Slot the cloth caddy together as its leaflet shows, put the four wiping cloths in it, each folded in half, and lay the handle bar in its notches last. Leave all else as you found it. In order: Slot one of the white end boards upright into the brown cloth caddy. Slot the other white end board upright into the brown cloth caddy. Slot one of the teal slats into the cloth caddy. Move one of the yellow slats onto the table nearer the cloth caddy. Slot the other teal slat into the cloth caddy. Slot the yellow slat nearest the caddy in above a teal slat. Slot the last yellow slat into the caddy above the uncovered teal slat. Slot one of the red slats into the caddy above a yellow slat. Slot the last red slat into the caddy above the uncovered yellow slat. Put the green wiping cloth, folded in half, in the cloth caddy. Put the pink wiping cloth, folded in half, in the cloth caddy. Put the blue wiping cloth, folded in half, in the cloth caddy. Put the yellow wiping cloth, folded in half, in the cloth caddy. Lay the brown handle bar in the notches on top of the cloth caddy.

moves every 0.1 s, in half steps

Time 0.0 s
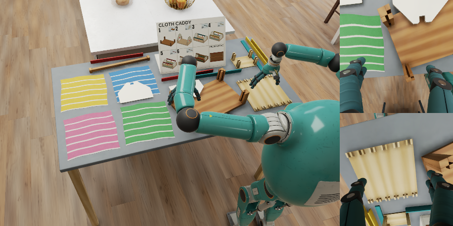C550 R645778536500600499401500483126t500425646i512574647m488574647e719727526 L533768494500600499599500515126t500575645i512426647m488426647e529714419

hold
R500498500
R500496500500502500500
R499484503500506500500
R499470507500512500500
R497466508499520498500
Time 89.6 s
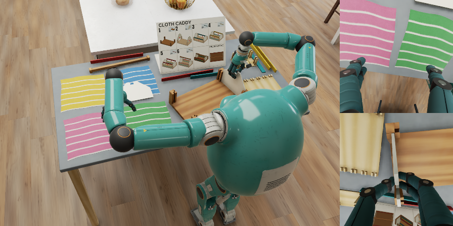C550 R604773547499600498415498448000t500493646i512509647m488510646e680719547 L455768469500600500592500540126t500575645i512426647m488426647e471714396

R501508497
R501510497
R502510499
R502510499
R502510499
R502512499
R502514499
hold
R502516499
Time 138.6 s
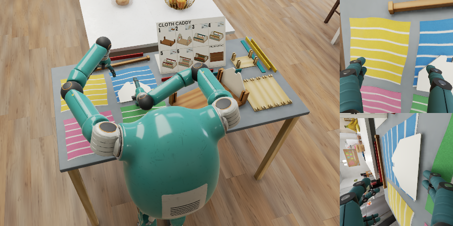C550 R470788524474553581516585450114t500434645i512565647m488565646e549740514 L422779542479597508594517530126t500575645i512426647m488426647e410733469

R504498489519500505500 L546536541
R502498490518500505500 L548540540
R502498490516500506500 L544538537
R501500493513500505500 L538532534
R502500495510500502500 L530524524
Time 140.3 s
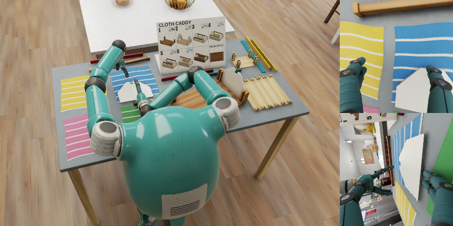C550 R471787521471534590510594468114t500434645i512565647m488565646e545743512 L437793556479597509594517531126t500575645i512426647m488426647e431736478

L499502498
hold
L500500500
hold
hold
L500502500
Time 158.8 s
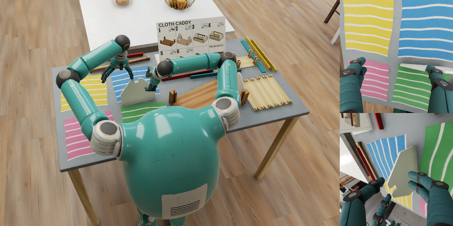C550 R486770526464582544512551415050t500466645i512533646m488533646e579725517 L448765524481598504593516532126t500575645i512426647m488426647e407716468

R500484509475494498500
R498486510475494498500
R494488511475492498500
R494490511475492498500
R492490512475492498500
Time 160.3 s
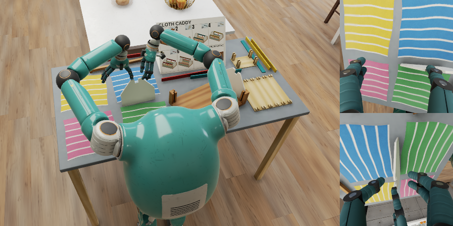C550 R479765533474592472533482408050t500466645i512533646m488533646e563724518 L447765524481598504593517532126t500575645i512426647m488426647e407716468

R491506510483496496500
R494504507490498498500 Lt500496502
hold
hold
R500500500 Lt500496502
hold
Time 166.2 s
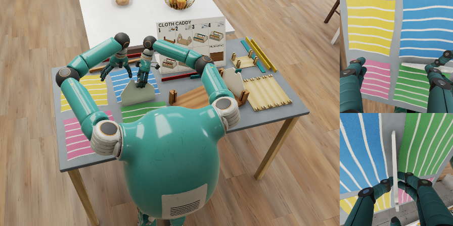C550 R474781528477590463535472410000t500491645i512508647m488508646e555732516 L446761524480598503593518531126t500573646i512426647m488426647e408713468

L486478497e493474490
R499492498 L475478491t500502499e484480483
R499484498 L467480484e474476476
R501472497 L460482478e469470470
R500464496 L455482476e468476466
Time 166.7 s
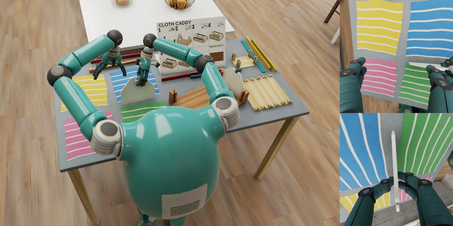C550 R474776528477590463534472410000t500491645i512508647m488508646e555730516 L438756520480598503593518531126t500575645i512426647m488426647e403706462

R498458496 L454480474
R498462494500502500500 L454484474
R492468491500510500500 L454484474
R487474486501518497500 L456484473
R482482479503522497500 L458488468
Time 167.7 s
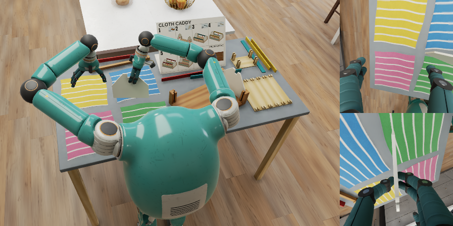C550 R466764519470593478499476403000t500491645i512508647m488508646e556722517 L416751501483598502593515534126t500575645i512426647m488426647e385703439

R475484478506528498500 L468504455
R475486478506528498500 L468502455498498496500
R475488478504528498500 L469504453498496496500
R477488477503528497500i500482491 L468504455500496496500
R477486477503526497500 L468504455
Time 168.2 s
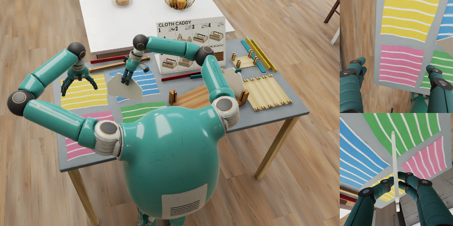C550 R459760513469594490473481406000t500491645i512508647m488508646e552717516 L408752488486599502592512536126t500575645i512426647m488426647e379703424

R474486476504526498500 L469502454498498496500
R475486478506528498500 L469504453498496496500
R475486478505528496500 L467504453498496496500
R477486477503528497500e471470489 L468504455498496496500
R478488479504528498500 L468502455
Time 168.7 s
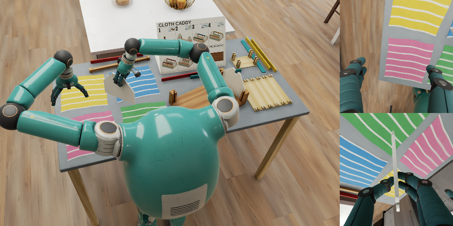C550 R452756507470595503449486415000t500491645i512508647m488508646e545711514 L399753475489599501592510539126t500575645i512426647m488426647e377701407

R475486478506528498500 L468502455501498497500
R475486478505528496500 L468504455500496496500
R475484478506528498500 L467504453498496496500
R475486478504528498500 L467504453498498496500
R475486478503528497500 L469502453498498496500
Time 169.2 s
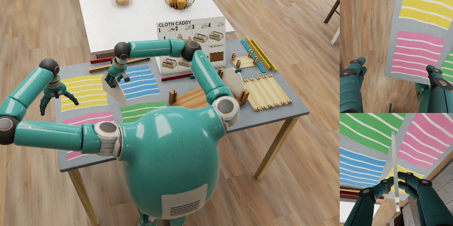C550 R446752501475596514427492432000t500491645i512508647m488508646e535704509 L390754462493600500591506541126t500575645i512426647m488426647e378698390

R475486478505528496500 L469502454499496498500
R475486478506528498500 L468504455499496498500
R473486479504528498500 L467504453500498496500
R473486479504528498500 L467502453500498496500
R475486478506528498500 L468502455499496498500
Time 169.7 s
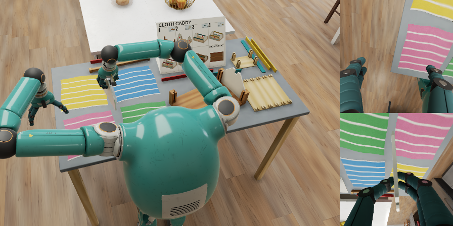C550 R439749496483596524412496453000t500491645i512508647m488508646e523699501 L382754449496600500590504544126t500575645i512426647m488426647e384694376

R475486478506528498500 L468504455499496498500
R475486478506526498500 L471504458498498496500
R477488482504522498500 L477502466498498496500
R483490486504518498500 L483502477
R490494491502512499500 L493502488
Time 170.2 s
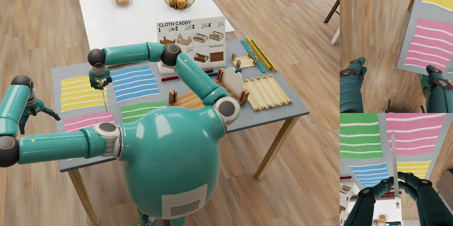C550 R434746491491595530404500472000t500491645i512508647m488508646e512696491 L376755440499600499589502546126t500575645i512426647m488426647e388692367

L498500494
R498500501500502500500
hold
hold
hold
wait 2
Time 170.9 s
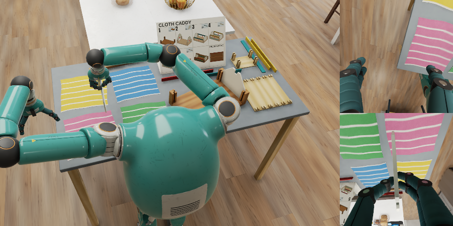C550 R433746490492595531403500475000t500491645i512508647m488508646e511696489 L375755440498600499589502546126t500575645i512426647m488426647e389692367

R500498500 L499496503
hold
L501498502
hold
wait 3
B499497501
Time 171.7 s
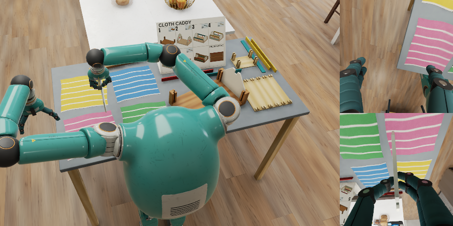C550 R433745490492595531403500475000t500491645i512508647m488508646e511696489 L376755440498600499589502546126t500575645i512426647m488426647e389692367

B499494502
B499492503
B498490505
B497487506
B497484506
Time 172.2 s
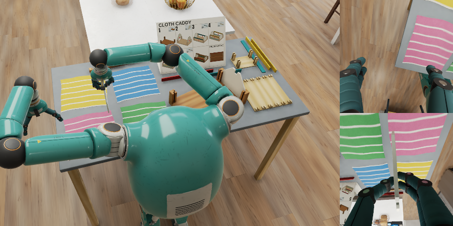C550 R436746490492595531404500474000t500491645i512508647m488508646e515696490 L379755439498600499588502547126t500575645i512426647m488426647e394692366

B497482507
B496479508
B496477509
B495476510
B495474511
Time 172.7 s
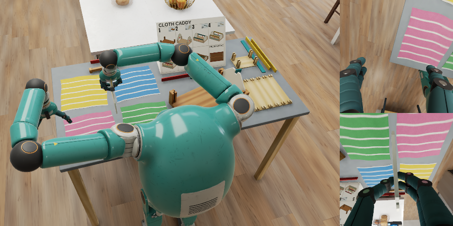C550 R447745489491595530404500470000t500491645i512508647m488508646e524696491 L391755436498600499587502550126t500575645i512426647m488426647e408692363

B495471512
B494469512
B494468513
B494467514
Rt500520490i500481490m500485493 B494465514
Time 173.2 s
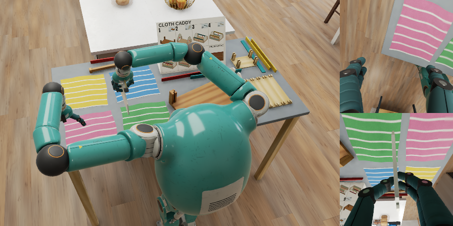C550 R460745488489595530406500466000t500491645i512508647m488508646e538696494 L407755432498600499584502554126t500575645i512426647m488426647e428692360

B493464514
B493463515
B493462516
B493461516
B493461516
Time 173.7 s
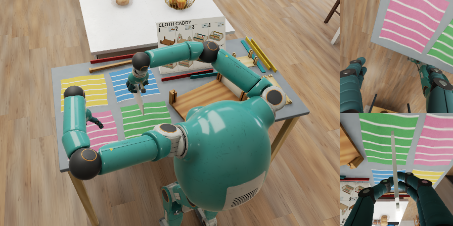C550 R475745487488595529408500461000t500491645i512507647m488508646e554696498 L425755429499600499581502558126t500575645i512426647m488426647e452692358

B493461516
B493461516
B493461516
B493461516
B493461515
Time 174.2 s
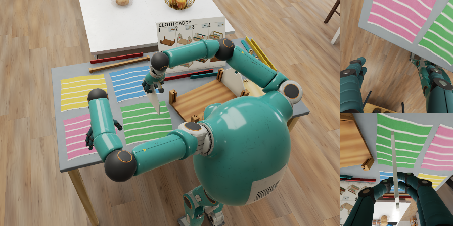C550 R494745488486595529411500455000t500491645i512507647m488508646e571696503 L449755426499600499577502564126t500575645i512426647m488426647e477692357

B493462515
B493463515
B493464515
B493464515
B494466514
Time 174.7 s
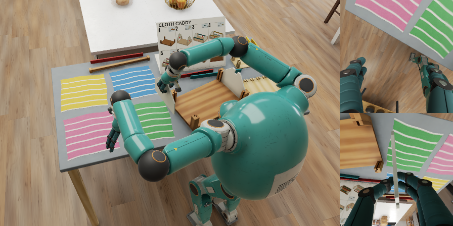C550 R511745489484595528414500450000t500491645i512507647m488508646e586696509 L469755425499600499573502568126t500575645i512426647m488426647e501692358

B494467513
B494469512
B495470512
B495472512
B495475511
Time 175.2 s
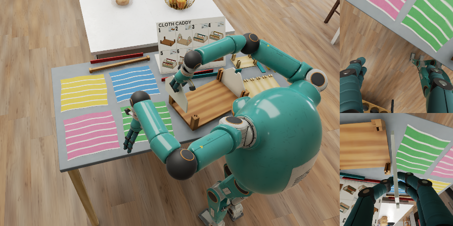C550 R525745491483595527416500445000t500491645i512507647m488508646e599696515 L486754425499600499570502572126t500575645i512426647m488426647e521692360

B496477509
B496478508
B496481508
B497483507
B497485506
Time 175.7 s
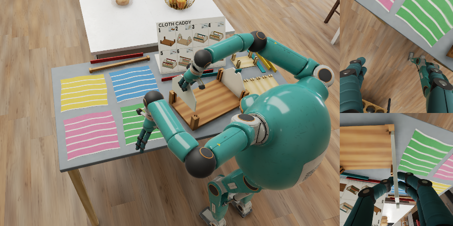C550 R534745493482595526418500443000t500491645i512507647m488508646e607696519 L497754426499600499567502574126t500575645i512426647m488426647e534692361

B498488505
B498491504
B499494503
B499496502
hold
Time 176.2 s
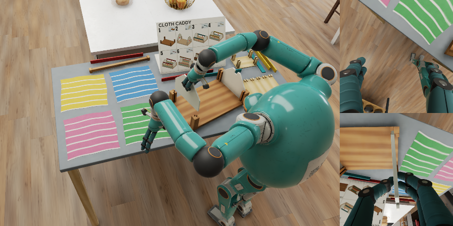C550 R537745494482595526419500442000t500491645i512507647m488508646e610696521 L501755426499600499566502575126t500575645i512426647m488426647e540692362

hold
hold
R500498500
R500496500501500502500
R499502503501502502500
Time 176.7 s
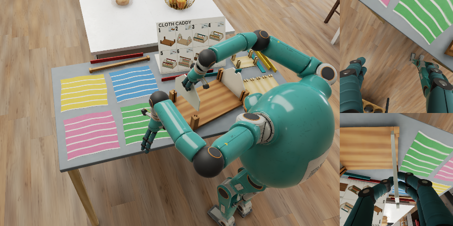C550 R537745494481595526419500442000t500491645i512507647m488508646e610695521 L501755426499600499566502575126t500575645i512426647m488426647e540692362

R498512505501504502500
R496520506501504502500
R494522507502504504500
R496520506
R498518505501502502500
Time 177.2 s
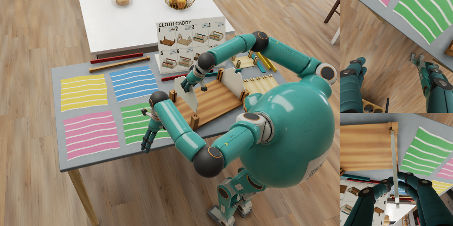C550 R536750495480594528417499444000t500491645i512507647m488508646e610698522 L501755426499600499566502575126t500575645i512426647m488426647e540692362

R499516503
R499516503
R500512500
R500508500
R500504500
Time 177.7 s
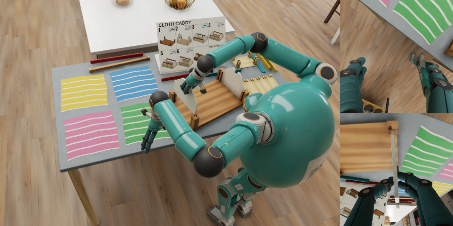C550 R536754496480594528417498445000t500491645i512507647m488508646e610700522 L501755426499600499566502575126t500575645i512426647m488426647e540692362

R500502500
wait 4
R500500500
R500502500
R500504500498502501500
R500504500
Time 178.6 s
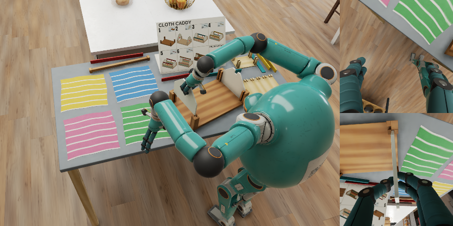C550 R536754496480594528416498445000t500491645i512507647m488508646e610701523 L501755426499600499566502575126t500575645i512426647m488426647e540692362

R500504500
R500504500
R500504500
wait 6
R500500500
hold
R500502500
